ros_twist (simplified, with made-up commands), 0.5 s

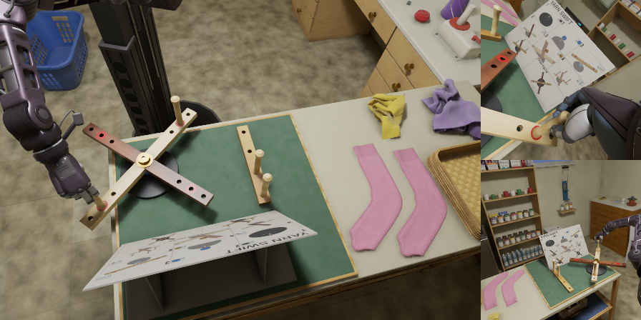R 99 -696 1013, 0 0 -100, 75 -66 0, 11, tips 12 27 104, 20 50 105, 4 52 105, -9 36 47, -18 35 43. Base. Camera 471 -931 1678, -6 51 -86, 98 19 4

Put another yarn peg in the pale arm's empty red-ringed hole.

twist: {linear: {x: 0.001, y: 0.000, z: 0.013}, angular: {x: 0.00, y: 0.00, z: 0.10}}
gripper: {position: 0.038}
thumb: {thumb_x: 0.001, thumb_y: -0.032, thumb_z: 0.001}
index: {index_x: 0.001, index_y: 0.031, index_z: 0.000}
middle: {middle_x: 0.000, middle_y: 0.030, middle_z: 0.001}
ring: {ring_x: 0.000, ring_y: -0.001, ring_z: 0.006}
little: {little_x: -0.001, little_y: -0.003, little_z: 0.007}
cmd_vel: {linear: {x: 0.000, y: 0.000}, angular: {z: 0.000}}
